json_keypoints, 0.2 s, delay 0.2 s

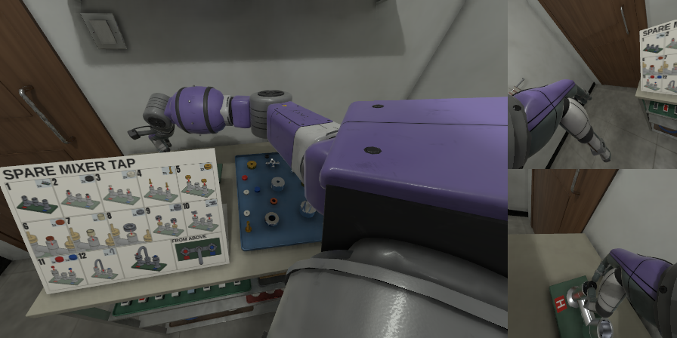R 649 -328 95, -4 2 -100, 96 -27 -5, 6, tips 18 32 107, 18 61 108, 7 45 66, -10 42 58. L 401 291 319, 0 0 -100, -100 0 0, 96, tips 15 12 123, 21 -106 124, 4 -106 125, -13 -107 122. Base. Head -60 43. Camera 124 -72 483, 37 -64 -68, -86 -51 0
{"right": {"points": [654.1, -330.6, 214.5, 636.3, -324.7, 95.3, 661.3, -331.7, 94.0], "thumb": [17.8, 31.6, 106.5], "index": [18.1, 60.9, 108.2], "middle": [6.6, 44.5, 65.6], "ring": [-9.8, 42.2, 58.3]}, "left": {"points": [401.2, 291.1, 439.2, 343.4, 290.8, 319.2, 459.4, 290.8, 319.3], "thumb": [15.1, 12.0, 123.1], "index": [21.1, -105.7, 124.2], "middle": [4.0, -106.2, 125.3], "ring": [-12.5, -106.9, 121.5]}, "base": [0.0, 0.0, 0.000], "head": [-1.038, 0.742]}

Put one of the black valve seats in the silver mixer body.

{"right": {"points": [656.2, -333.0, 205.4, 637.4, -325.9, 86.6, 658.6, -331.9, 85.0], "thumb": [17.9, 33.7, 104.6], "index": [19.2, 57.6, 106.3], "middle": [6.6, 44.1, 65.9], "ring": [-9.8, 41.9, 58.7]}, "left": {"points": [401.3, 291.3, 439.4, 343.5, 290.9, 319.3, 459.5, 290.9, 319.5]}, "base": [0.1, 0.1, 0.000], "head": [-1.037, 0.742]}
